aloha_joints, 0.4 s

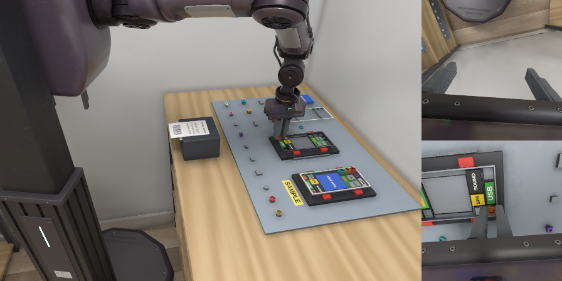R joints 67 114 -101 101 -57 3 60, 195 -598 44, 0 0 -100, -28 96 0, 12. L joints -28 -5 -12 133 -30 -109 37, 281 122 51, 0 0 -100, 0 100 0, 110. Torso joints 786. Base. Camera -590 -437 588, 80 6 -60, 9 -100 2
[-0.491, -0.082, -0.204, 2.329, -0.531, -1.902, 0.650, 1.00, 1.166, 1.992, -1.766, 1.756, -0.988, 0.054, 1.048, 0.11, 0.786, 0.000, 0.000, 0.000]

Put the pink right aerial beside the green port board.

[-0.491, -0.082, -0.204, 2.329, -0.531, -1.902, 0.650, 1.00, 1.166, 1.992, -1.765, 1.756, -0.988, 0.054, 1.048, 0.27, 0.786, 0.000, 0.000, 0.000]
